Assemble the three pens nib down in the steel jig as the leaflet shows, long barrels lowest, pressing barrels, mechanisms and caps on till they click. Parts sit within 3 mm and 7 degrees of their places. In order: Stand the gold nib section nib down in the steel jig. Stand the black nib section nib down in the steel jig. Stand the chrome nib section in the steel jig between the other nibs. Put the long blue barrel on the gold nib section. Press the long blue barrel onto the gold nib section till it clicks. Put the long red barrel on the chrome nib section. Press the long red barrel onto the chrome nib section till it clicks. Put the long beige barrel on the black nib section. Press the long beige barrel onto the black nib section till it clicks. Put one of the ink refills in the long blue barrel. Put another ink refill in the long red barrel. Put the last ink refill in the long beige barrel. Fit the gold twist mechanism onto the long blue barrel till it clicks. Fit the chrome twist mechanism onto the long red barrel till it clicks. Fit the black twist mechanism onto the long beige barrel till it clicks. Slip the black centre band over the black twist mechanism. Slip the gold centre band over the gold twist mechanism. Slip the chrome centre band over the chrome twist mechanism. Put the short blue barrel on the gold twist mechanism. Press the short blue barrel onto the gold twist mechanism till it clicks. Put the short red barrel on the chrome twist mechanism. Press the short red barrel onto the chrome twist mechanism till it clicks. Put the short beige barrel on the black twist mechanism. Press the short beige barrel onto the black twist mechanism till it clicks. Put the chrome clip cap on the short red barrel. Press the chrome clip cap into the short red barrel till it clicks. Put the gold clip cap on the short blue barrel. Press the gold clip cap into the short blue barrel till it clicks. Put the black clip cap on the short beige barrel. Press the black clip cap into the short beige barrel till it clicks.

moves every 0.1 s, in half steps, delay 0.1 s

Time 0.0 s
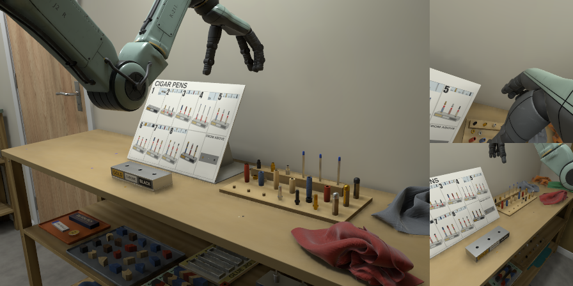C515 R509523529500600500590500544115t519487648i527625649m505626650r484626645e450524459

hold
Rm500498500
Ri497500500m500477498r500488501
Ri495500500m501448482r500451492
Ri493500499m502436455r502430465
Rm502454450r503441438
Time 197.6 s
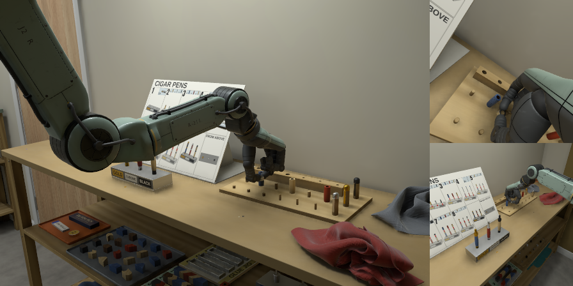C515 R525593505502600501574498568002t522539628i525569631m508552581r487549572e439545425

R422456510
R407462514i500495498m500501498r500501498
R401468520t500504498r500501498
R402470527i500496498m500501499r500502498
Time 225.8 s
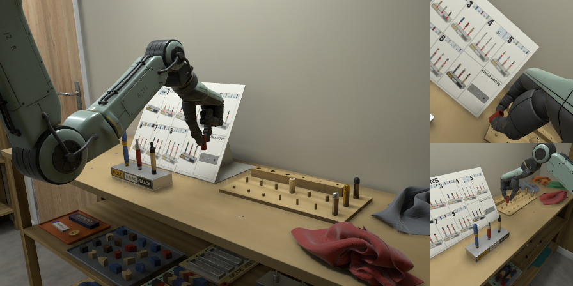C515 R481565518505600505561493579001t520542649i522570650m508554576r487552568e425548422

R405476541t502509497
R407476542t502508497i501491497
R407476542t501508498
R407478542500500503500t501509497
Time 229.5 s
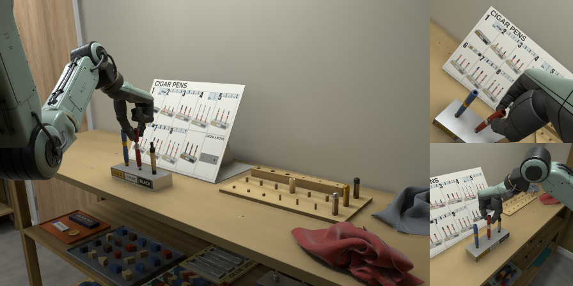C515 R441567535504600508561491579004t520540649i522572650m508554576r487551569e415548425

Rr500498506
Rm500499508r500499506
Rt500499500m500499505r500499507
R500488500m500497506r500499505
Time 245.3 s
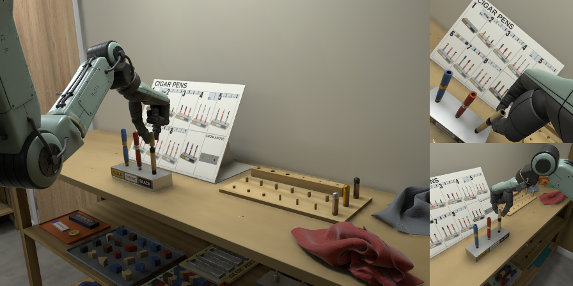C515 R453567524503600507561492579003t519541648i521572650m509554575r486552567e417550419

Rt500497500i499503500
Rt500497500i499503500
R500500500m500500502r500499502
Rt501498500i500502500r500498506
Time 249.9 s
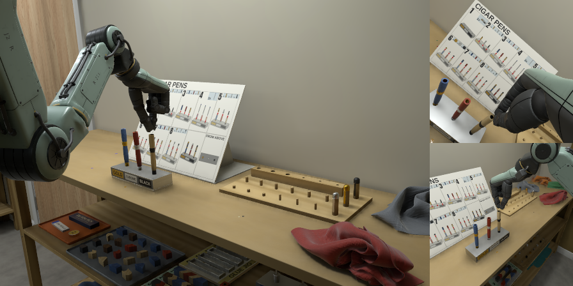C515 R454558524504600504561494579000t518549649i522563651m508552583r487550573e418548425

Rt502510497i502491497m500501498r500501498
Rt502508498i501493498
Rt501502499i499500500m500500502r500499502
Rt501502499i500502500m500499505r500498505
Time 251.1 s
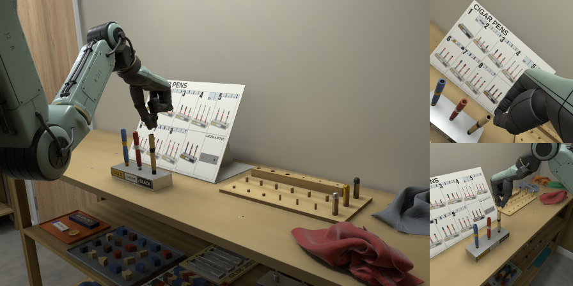C515 R455558523504600504561495579000t518549649i523563651m508552587r487549577e419548424

R561510465t501483500i498517500m500500503r500499502
R579512455500502500500t500486500i498514499
R591516449i499507499
R593518446r500500501
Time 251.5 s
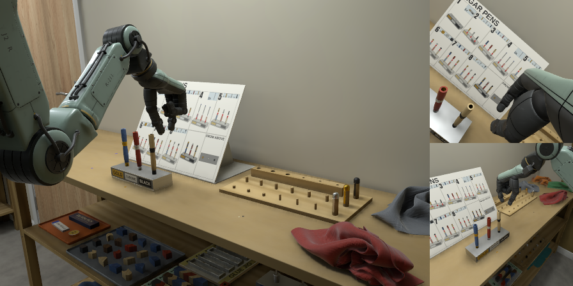C515 R472561513503600504561495579014t519532649i521579650m508552590r487548579e422549419

R593516446500502500500
R593516446
R595516448499502499500
R593516447
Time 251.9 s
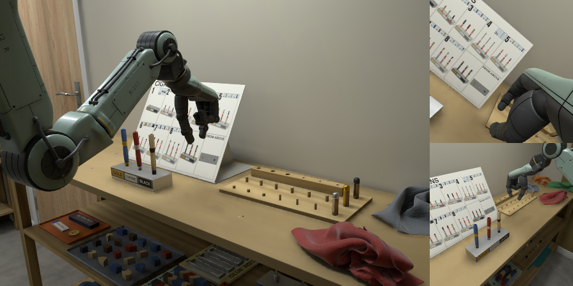C515 R491564503503600504562495579015t519532649i521580651m508552590r487548580e426549417

R593516447499502499500t500501500
R593516447
R593516447499502499500
R595516448
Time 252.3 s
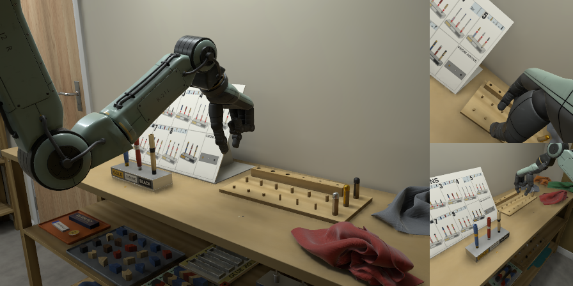C515 R514568490503600503562496578014t519533649i521580651m508552590r487548580e434548416

R593516447500504500500
R593516447
R593516447499502499500
R593516446
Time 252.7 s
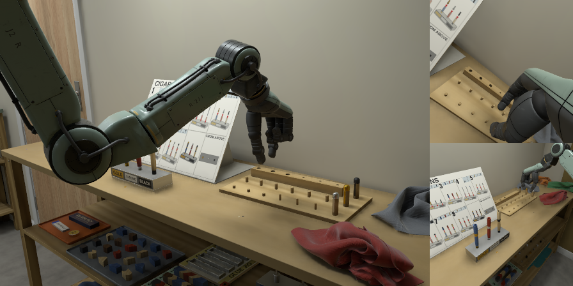C515 R533571479502600503564496577014t519533649i521580651m508552590r487548580e445545416

R593516447499502499500
R592516448
R588516452
R578516456
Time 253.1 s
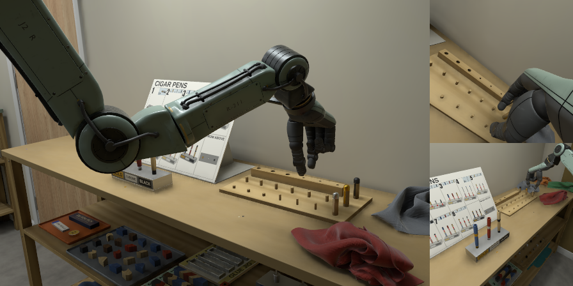C515 R553575467502600502564497577014t519533649i521580651m508552590r487548580e459539415

R554518469499502499500
R528520483
R508512494
hold
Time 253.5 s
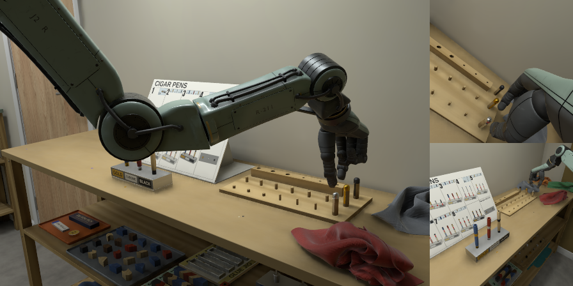C515 R564579461501600502565498576014t519533649i521580651m508552590r487548580e465536414

R499500501
hold
R500504503
R497514506
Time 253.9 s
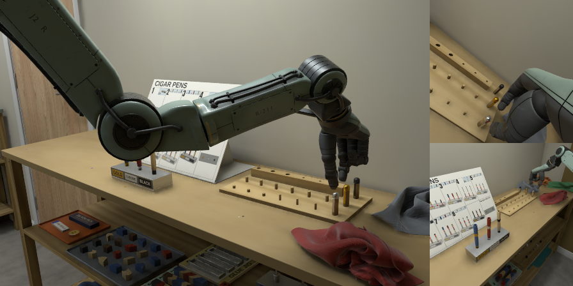C515 R564580462502600502565497576014t519533649i521580651m508552590r487548580e464536414

R494526506501500499500
R496532504
R499534501
R500532500
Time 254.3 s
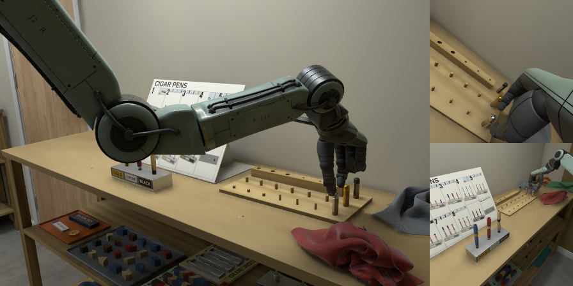C515 R563585463503600503565496576014t519533649i521580651m508552590r487548580e463537414

R500526500
R499514501
hold
hold
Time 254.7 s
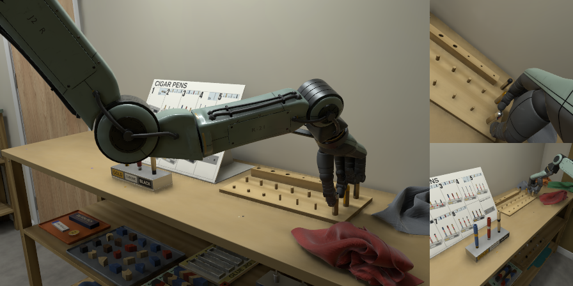C515 R563590463503600502565496576014t519533649i521580651m508552590r487548580e462537414

hold
Rt501503500i500497500
Rt500505500i500494500
Rt500505500i500494500
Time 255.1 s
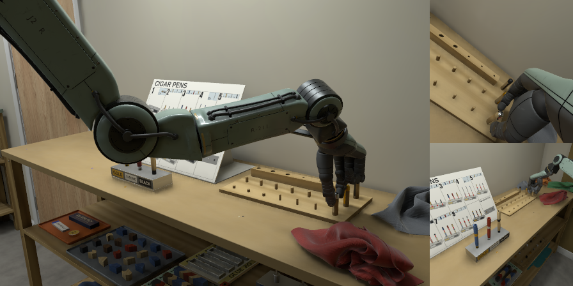C515 R563590463503600503565496576010t519535649i521577651m508552590r487548580e462537414

Rt500505500i501494500
Rt500505500
Rt500502500i500498500
Rt500503498i500495498m500500499r500500499
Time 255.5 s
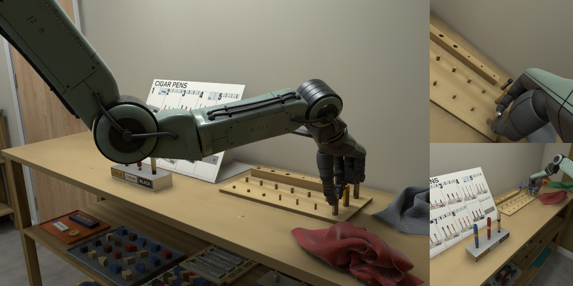C515 R563590463503600503565496576004t519539649i521573651m508552590r487548580e462537414

Rt501507498i501490497m500500496r500500497
R500496500t501508498r500500496
R500482500t501508498m500500496r500500496
R500466500m500500496r500500496
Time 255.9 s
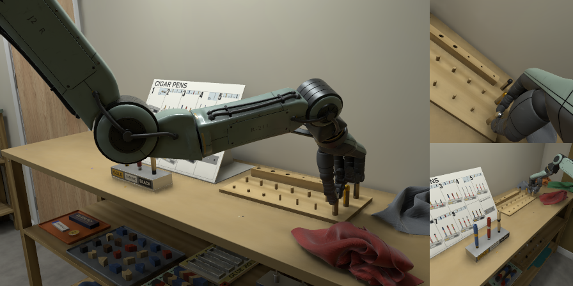C515 R563588463503600503565496576003t519539649i521571650m508552586r487548576e462537414

R497454500t501509497i501491497m500500496r500500497
R490452504m500500496r500500497
R465458521m500500496r500501497
R436466538501502501500
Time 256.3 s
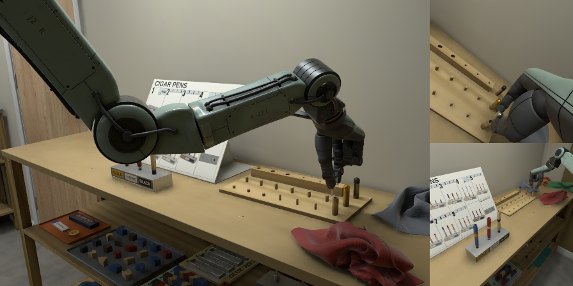C515 R560578465503600503565496576003t519539648i521571650m508553581r487548572e460538414

R418472551t501508498m500500497r500501497
R408478555499502501500m500500497r500501497
R407478556499502501500
R407478556500502503500t501509498i501492498m500501498r500502499
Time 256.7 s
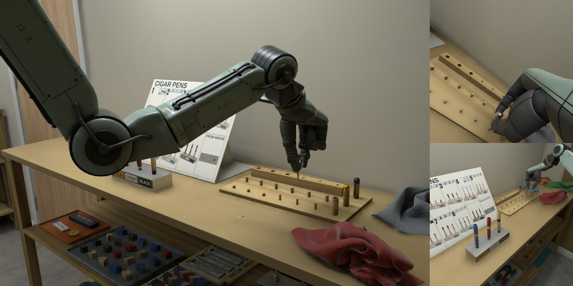C515 R538572478503600503567496574003t519539648i521571650m508553577r487550568e447544416

R408480555500502503500
R408480555501502501500
R407478556501502501500
R407476556
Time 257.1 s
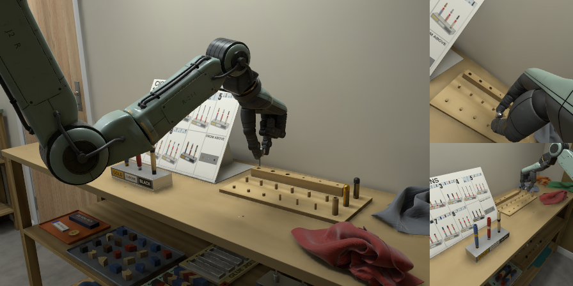C515 R517567490503600503568496573004t519540648i521571650m508554576r487551568e436547417

R408478555499502501500
R408478555
R408478555501502501500
R408478555501502501500
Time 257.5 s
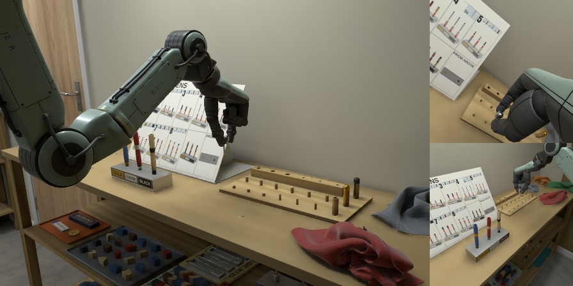C515 R499562501503600503570496572004t519540648i521571650m508554576r487551568e429548419

R408478555500502503500
R411478555500502503500
R409476556
R408478555500502500500
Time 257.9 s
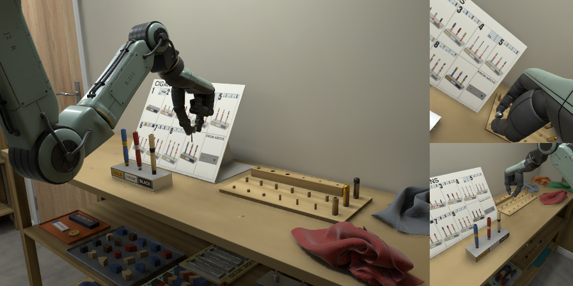C515 R478557513503600503571496571004t519540648i521571650m508554576r487551568e424548423

R408478555
R408476555500502503500
R409478554500502503500
R412482551500502503500
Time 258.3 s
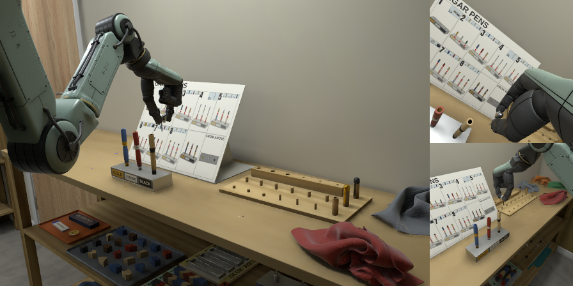C515 R455552526503600503573496569004t519540648i521571650m508554576r487551568e420546432

R418490548
R429500542500502500500
R452516528
R476522515
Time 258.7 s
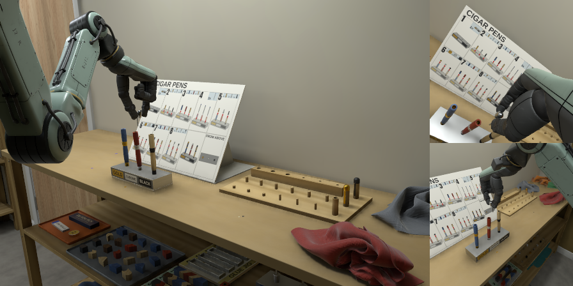C515 R443553534503600502574496568004t519540648i521571650m508554576r487551568e415544438

R493514504
R500504500
hold
hold
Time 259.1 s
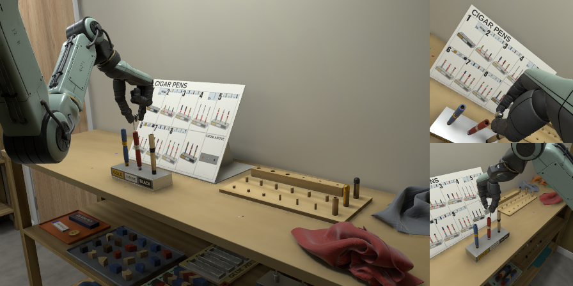C515 R442555535503600502573496568004t519540648i521571650m508554576r487551568e415545437

R493504499501500501500
R487508499500502503500
R490512499
R496518499
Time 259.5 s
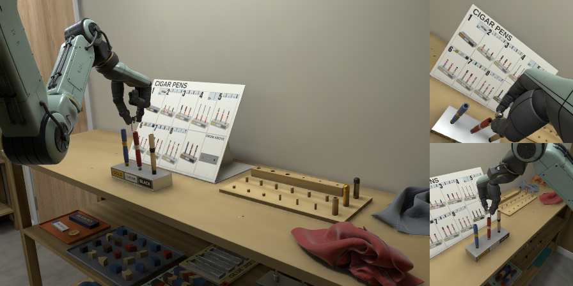C515 R440557534502600502574497567004t519540648i521571650m508554576r487551568e414545436

R500522500
R500522500
R501520501
R501518501
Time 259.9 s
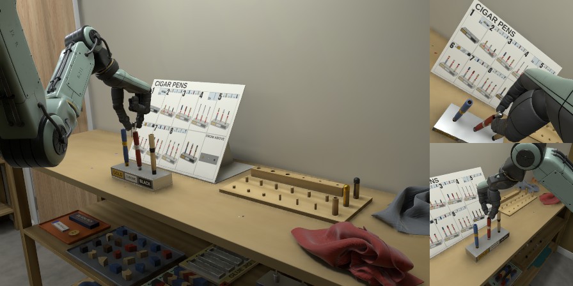C515 R440561535501600502574497567004t519540648i521571650m508554576r487551568e414546434

R501514499
R501510501
R503506508
R506504514
